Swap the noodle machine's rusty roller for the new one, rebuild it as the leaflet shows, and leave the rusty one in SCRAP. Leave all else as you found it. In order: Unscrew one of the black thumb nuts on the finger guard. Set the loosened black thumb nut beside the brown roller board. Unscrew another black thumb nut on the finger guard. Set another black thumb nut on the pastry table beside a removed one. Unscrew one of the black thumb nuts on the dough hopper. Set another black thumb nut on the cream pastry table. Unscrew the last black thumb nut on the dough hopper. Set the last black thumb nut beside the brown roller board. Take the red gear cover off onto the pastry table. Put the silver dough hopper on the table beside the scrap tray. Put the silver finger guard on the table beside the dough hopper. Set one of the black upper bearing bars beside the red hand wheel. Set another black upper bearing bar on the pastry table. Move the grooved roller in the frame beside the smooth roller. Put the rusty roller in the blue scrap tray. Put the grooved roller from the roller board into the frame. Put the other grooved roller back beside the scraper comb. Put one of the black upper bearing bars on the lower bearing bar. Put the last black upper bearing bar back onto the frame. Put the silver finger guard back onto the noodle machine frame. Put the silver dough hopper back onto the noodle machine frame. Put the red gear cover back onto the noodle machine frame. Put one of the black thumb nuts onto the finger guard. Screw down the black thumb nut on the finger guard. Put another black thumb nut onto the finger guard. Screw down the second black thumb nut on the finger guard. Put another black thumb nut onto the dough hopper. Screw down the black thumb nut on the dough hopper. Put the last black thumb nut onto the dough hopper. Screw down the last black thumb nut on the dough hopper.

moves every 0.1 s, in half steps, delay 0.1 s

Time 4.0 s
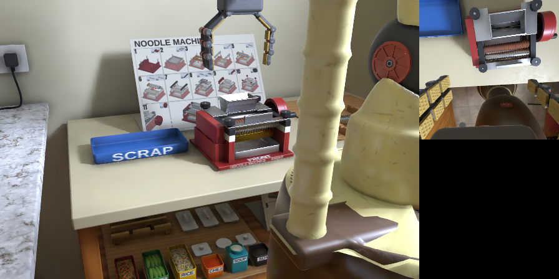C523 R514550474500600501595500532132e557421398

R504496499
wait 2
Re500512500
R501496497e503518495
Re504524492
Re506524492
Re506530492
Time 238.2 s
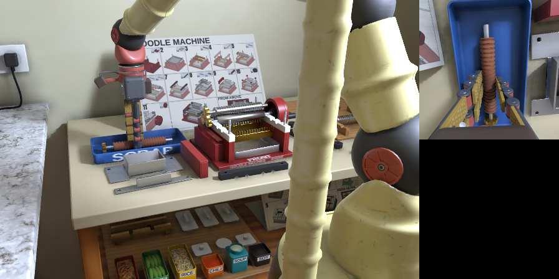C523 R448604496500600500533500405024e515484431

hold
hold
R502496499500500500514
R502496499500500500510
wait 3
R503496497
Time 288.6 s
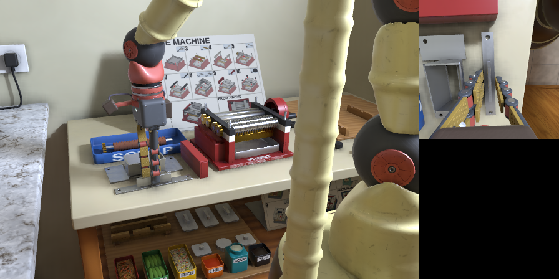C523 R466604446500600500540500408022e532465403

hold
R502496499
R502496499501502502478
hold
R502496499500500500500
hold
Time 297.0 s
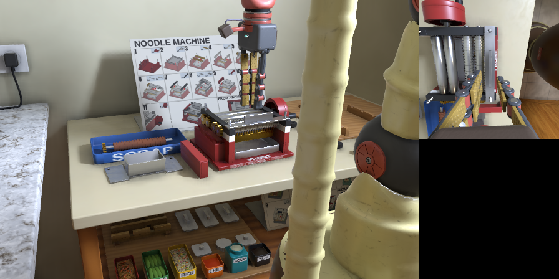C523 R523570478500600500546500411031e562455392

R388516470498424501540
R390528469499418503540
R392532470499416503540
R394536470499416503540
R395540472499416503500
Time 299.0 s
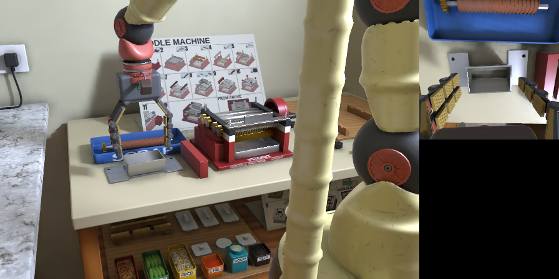C523 R458595463500600500592500539106e528467410

hold
R502508499
R502520499
R503528497
R503524497
R503514497
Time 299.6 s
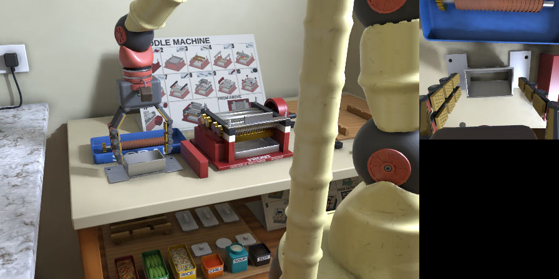C523 R458600463500600500592500539106e527469411

hold
hold
R502496499498500501472
hold
hold
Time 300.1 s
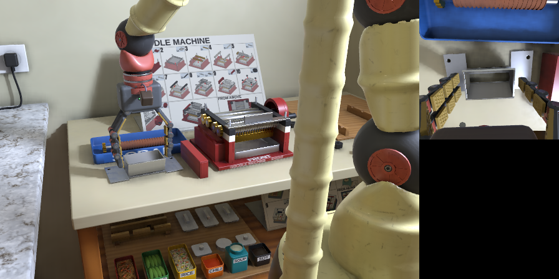C523 R458601462500600500592500539106e526469411

hold
hold
hold
hold
hold
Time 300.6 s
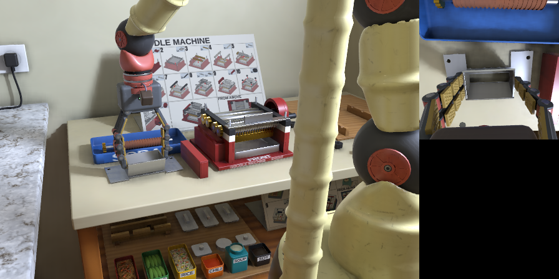C523 R458601463500600499592500539090e526469412

hold
hold
hold
hold
R504476499
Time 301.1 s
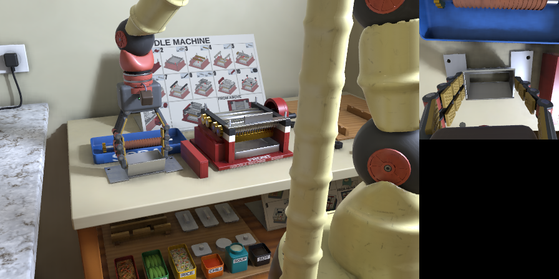C523 R458601463500600499592500539089e526469412

R504452501
R508420504
R516402510
R527392519
R540396527
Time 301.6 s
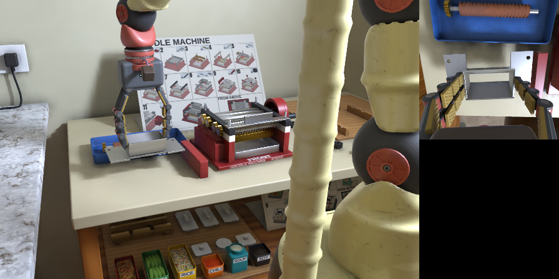C523 R460586464500600500592500540089e531465408

R554408538
R565420547
R576434556
R581448561
R586462563
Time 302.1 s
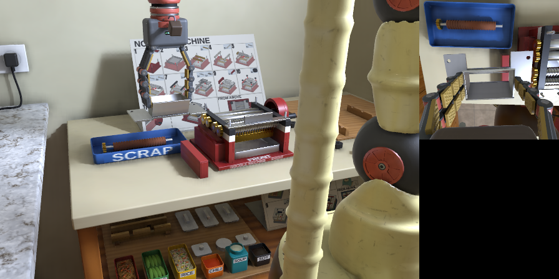C523 R475566475500600499592501540089e543459405

R589472565502500499500
R593484563
R593492565
R593500565
R591508566
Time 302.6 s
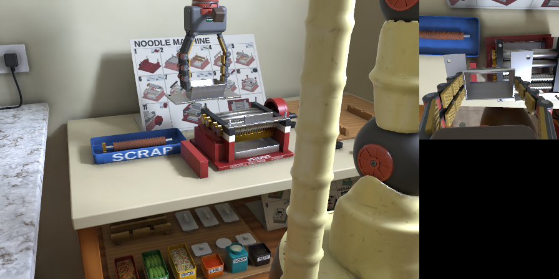C523 R497562490499600499592501540089e550458406

R586516563
R581522559
R564524543
R544520528
R523512512
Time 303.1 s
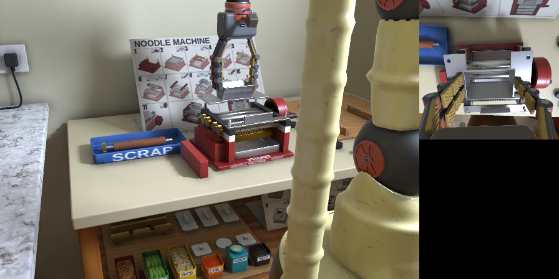C523 R516567504500600499592501540089e554460413

R508502504
hold
hold
hold
R504498499
R504500499
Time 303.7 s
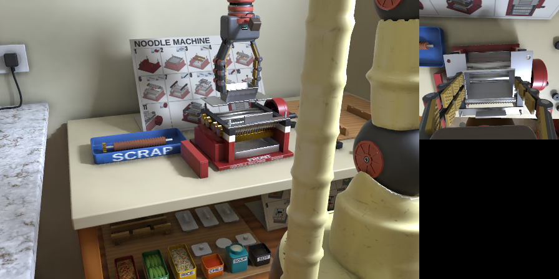C523 R518568505500600500592500540089e554460415

R501504497
R501504497
R501506497
R504506499
R504506499
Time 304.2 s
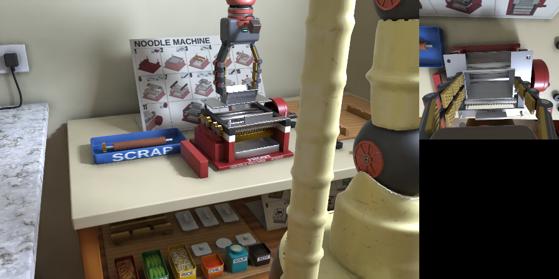C523 R518570505500600500592500540089e554461415

R504506499
R502508499
R501508497
R502506499
R502506499
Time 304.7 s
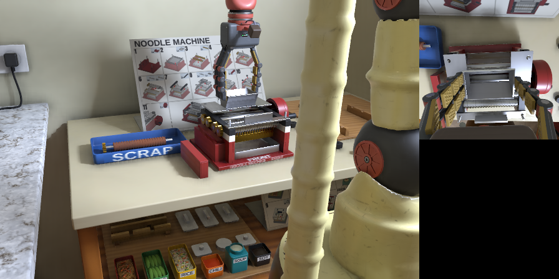C523 R518573505500600500592500540089e553461416

R502506499
R502506499
R502506499
R504506499
R504504499
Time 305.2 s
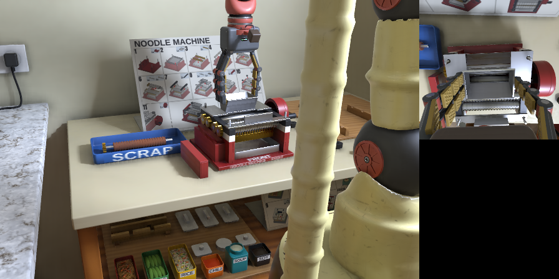C523 R518575505500600500592500540089e553462417

R502496499
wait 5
R502496499501500502517
hold
hold
hold
hold
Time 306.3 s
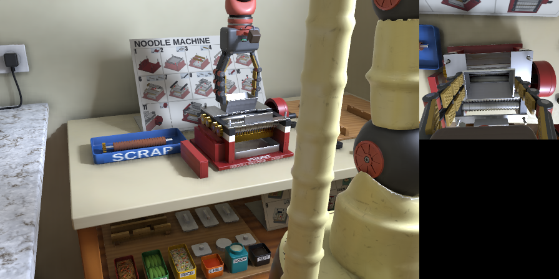C523 R518576505500600500592500540090e553462417

hold
hold
hold
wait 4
R505496496
hold
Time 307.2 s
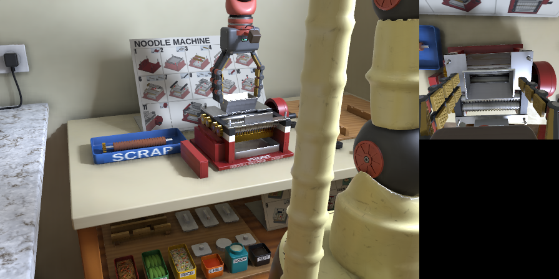C523 R518576505500600500592500540106e553462417

hold
hold
R502478499500500500460
R502456499500500500460
R502428499500500500460
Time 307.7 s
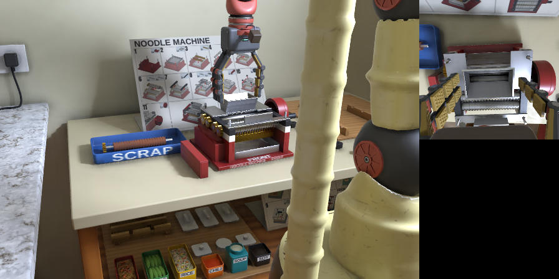C523 R518573505500600500592500540106e554461415

R503412497499500498500
R504394499501500496500
R502386499502500493460
R496400493504500492460
R488424481502500493460
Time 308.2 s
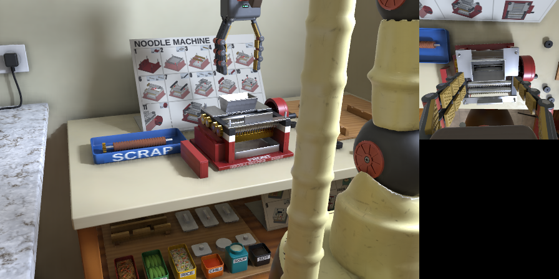C523 R518552505502600501592498540086e555458410

R472464456502500493460
R455498434503500491464
R443530417503500491500
R439546416503500491500
R441560418503500491500
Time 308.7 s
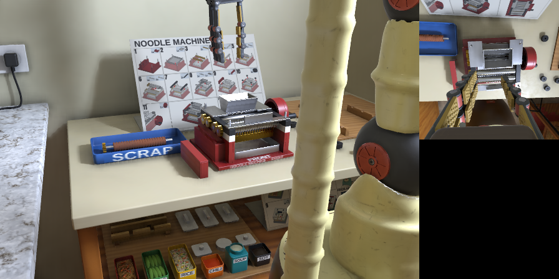C523 R509546493509599504591490539041e555455402

R445566423503500491500
R449572424503500491500
R451576429504500492500
R455584436504500492500
R462590445504500492500
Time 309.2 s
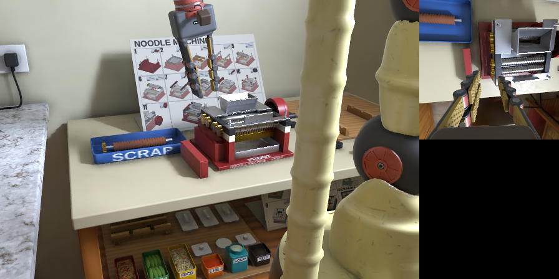C523 R494563474519598508590480539032e549457399

R478598463502500493500
R492598481
R501582496500502500500
R504558499
R504526499501500502500
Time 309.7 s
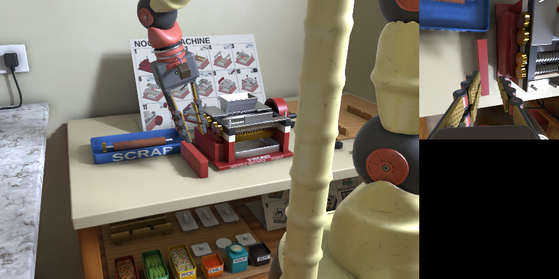C523 R488589467524596510589474537032e538463405

R504508499
hold
hold
hold
hold
R502496499
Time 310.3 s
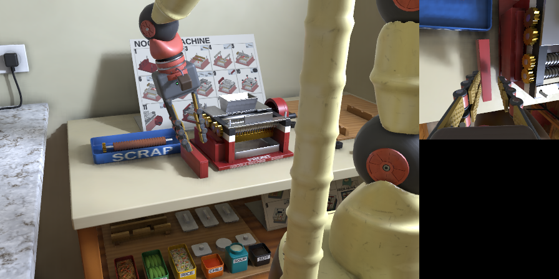C523 R488591467524597510589474538032e537463405

hold
R502496499
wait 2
R500508500
R500520500500498500500
R500528500
R502524499
R504514499
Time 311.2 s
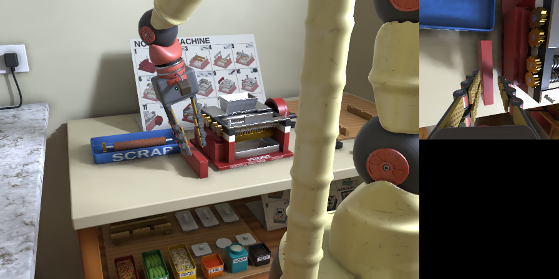C523 R488595467524597510589474539032e535465406

R504504499
hold
hold
R502498499500500500483
hold
hold
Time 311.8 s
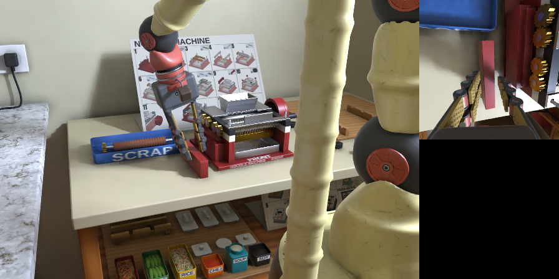C523 R488597467524597510589474539032e535465407

hold
hold
hold
hold
hold
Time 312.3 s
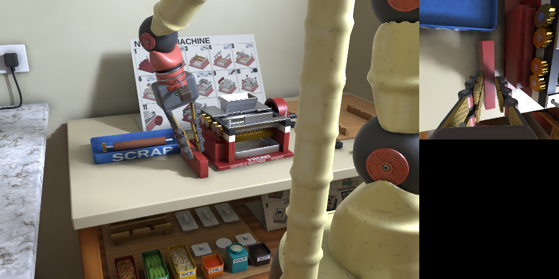C523 R488597467524597510589474539021e534465407

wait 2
R504474499
R504448501
R507416508
R514402517
R519394534
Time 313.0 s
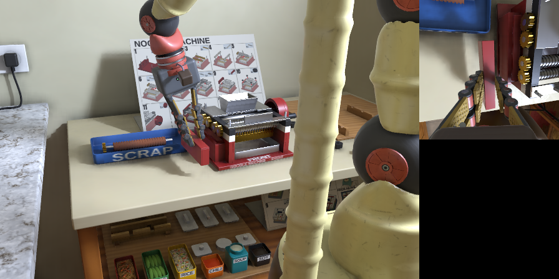C523 R488586468523597510589474539021e538463405

R527400548
R533420561
R536446564
R530482551
R520508531
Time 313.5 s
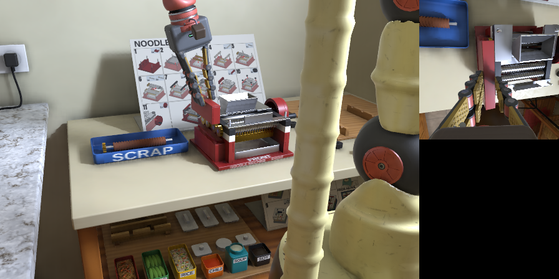C523 R496567481523597510589475539021e545459404

R510514512502500499500
hold
hold
hold
hold
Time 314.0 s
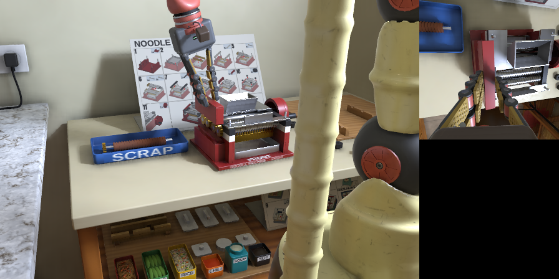C523 R497569484524597510589474538021e545460405

R503498501
R502502499
R502504499
R502504499
R502504499500500500500
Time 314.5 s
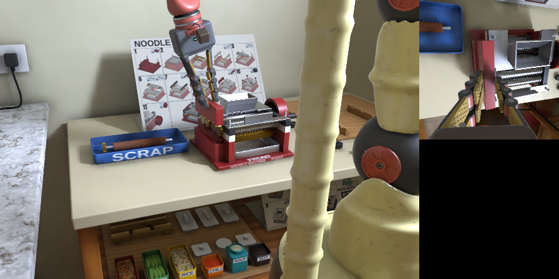C523 R497570484524597510589474538021e544460406

R502506499
R504508499
R504508499
R504508499
R501508497
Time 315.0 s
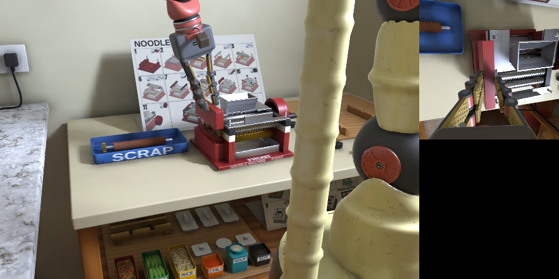C523 R497573485524597510589474538021e543460407

R501508497
R503508497
R504508499
R504508499
R502508499
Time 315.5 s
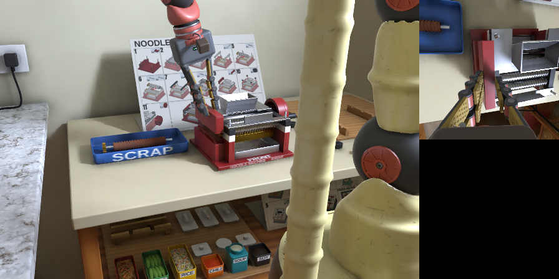C523 R497576484524597510589474538021e543461408

R502508499
R501508497
R503508497
R504508499
R504508499
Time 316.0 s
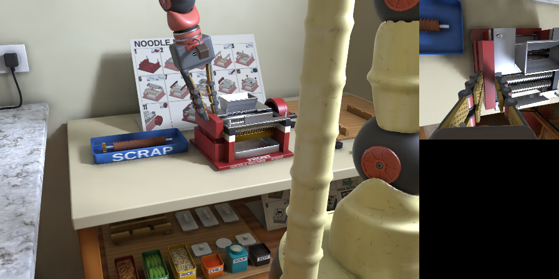C523 R497579484524597510589474538021e542462408

R502508499
R501508497
R504506499
R506504500
R506504500
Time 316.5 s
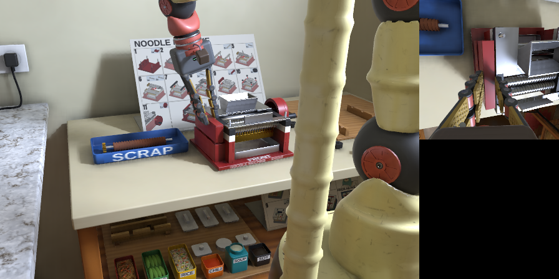C523 R497581484524597510589474538021e541462409

R504506501
R504506499
R502496499
hold
hold
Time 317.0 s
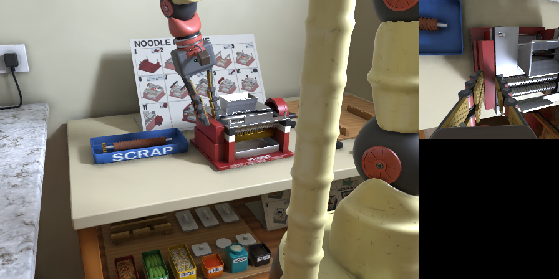C523 R497582484524597510589474538021e541463410

hold
hold
hold
R504496501500500500515
R504496501500500500512
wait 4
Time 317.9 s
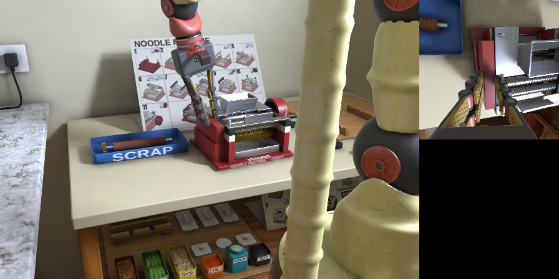C523 R497582485523597510589475538021e541462410

hold
hold
hold
hold
hold
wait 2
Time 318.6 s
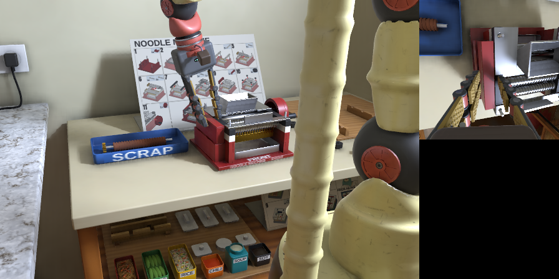C523 R498582485524597510589474538033e541462410

hold
R503496497
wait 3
R502480499500500500503
R504458499500500500503
R516434499500496500503
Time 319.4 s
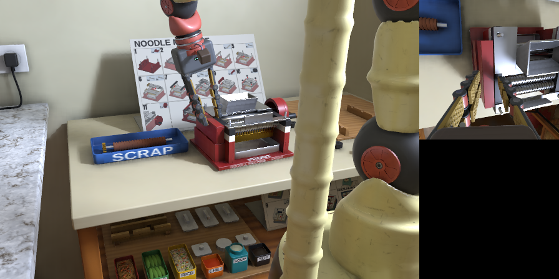C523 R498579485524597510589474538033e542462408

R535426500501492502503
R566434503499482503500
R594450505497470505500
R612472505495458506500
R617488506494452506500
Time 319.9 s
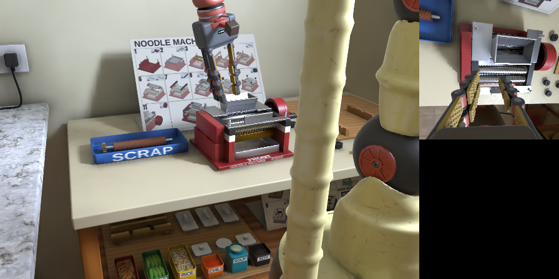C523 R512566485519597512582477552036e553457400

R616502504494448506500
R614510505494446506500
R614516505494446506500
R614522505493446504500
R612528505492446502500
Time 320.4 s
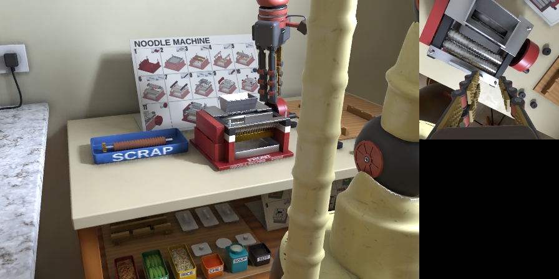C523 R540568486507599513552485584036e565454388

R612532505492446502500
R612534503492446500500
R612536503492446500500
R610540504491446499500
R608546504491446499500
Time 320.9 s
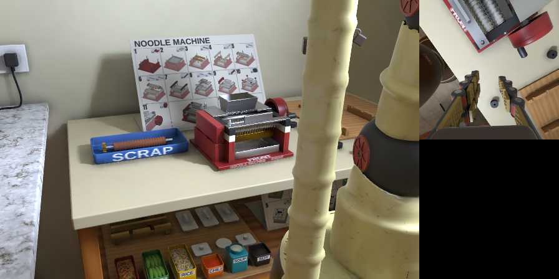C523 R568576487500600508508493599036e568455391

R606552503491448499500
R601556502493452498500
R595560502494464495500
R582564502496474495500
R557558501499486496500
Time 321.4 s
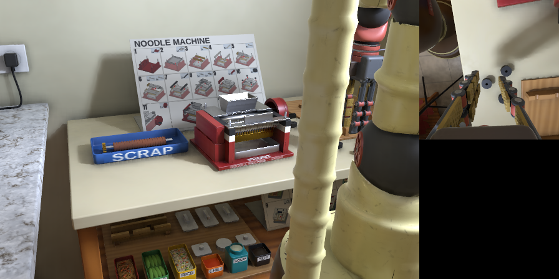C523 R596592488499600500468500595036e575460408

R532548501
R512526498501498497500
hold
hold
hold
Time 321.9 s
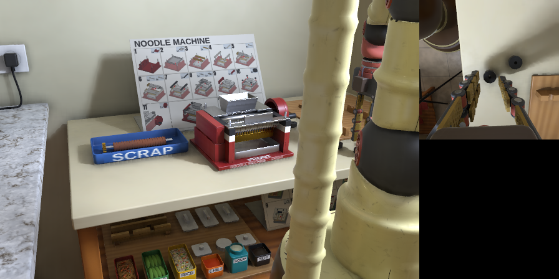C523 R600599488500600500465500593036e578462412

hold
hold
hold
R495498497
hold
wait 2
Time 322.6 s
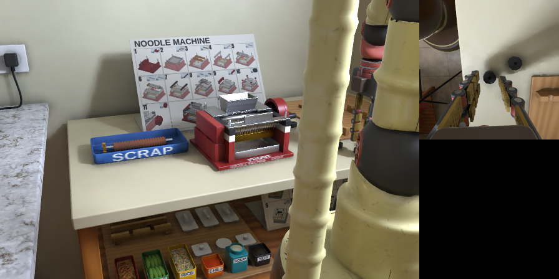C523 R599599488500600500465500594036e578462412

R500508500
R501520502
R500528500
R499526498
R499514496
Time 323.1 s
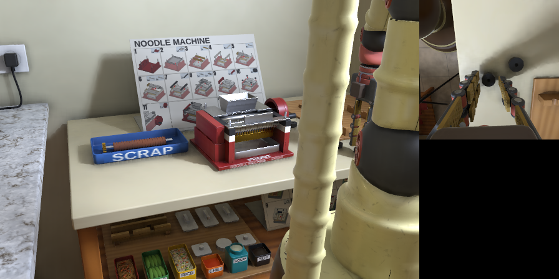C523 R600604489500600500465500594036e579463415

R499504496
hold
R499496498500500500485
hold
hold
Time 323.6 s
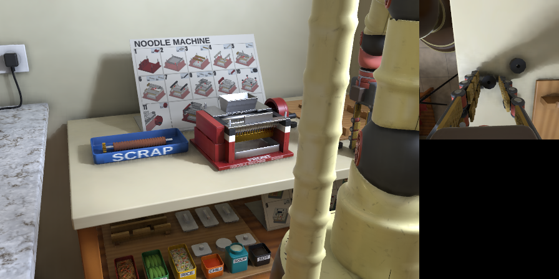C523 R600605489500600500465500594036e579464416

hold
hold
hold
hold
hold
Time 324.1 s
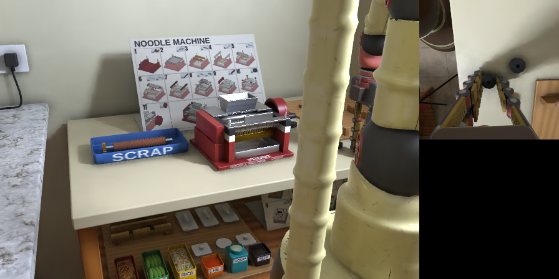C523 R600605489500600500465500594026e579464416

hold
hold
R495474497
R488448495500496500500
R466422492500486500500
R441416485500474500500
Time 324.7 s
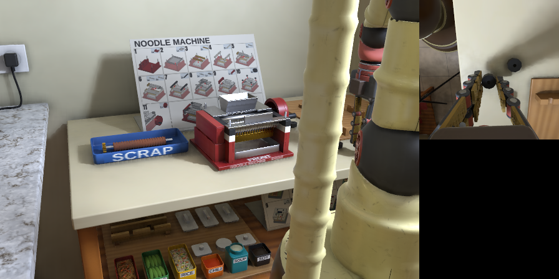C523 R598599489500600500463500593026e578462413

R417416482500460500500
R403426478498448501500
R395436478498440501500
R392444477499436503500
R390448477499436503500
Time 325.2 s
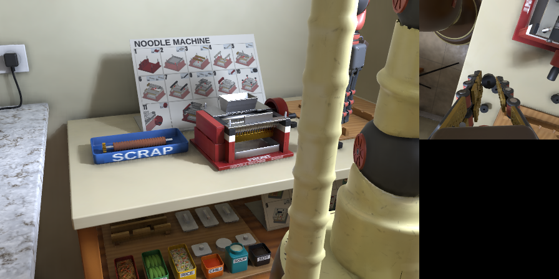C523 R573579484502600501426501567026e569456394

R390452475499436504500
R387458474499436503500
R385462475497436503500
R384468475497436503500
R384472475497436505500
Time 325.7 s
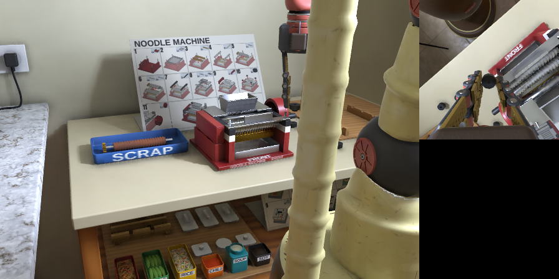C523 R548570479502600500403502524026e566454388

R384478475499436504500
R383484473499440504500
R385498475499452503500
R392512477499464503500
R422526484499478503500
